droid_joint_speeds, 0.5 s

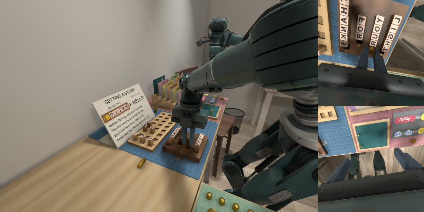R joints 95 39 -77 126 102 -101 88, 331 -118 232, 0 0 -100, 0 -100 0, 110. L joints 102 62 -123 123 -97 68 -35, 361 264 55, -1 0 -100, -100 9 1, 14. Torso joints 381. Base. Camera 281 717 387, 35 -84 -40, -92 -38 -1

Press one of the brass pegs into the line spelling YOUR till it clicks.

[0.00, 0.00, 0.00, 0.00, 0.00, 0.00, 0.00, 0.00, -0.03, -0.01, -0.01, -0.01, -0.02, -0.02, 0.01, 1.00, 0.000, 0.000, 0.000, 0.000]
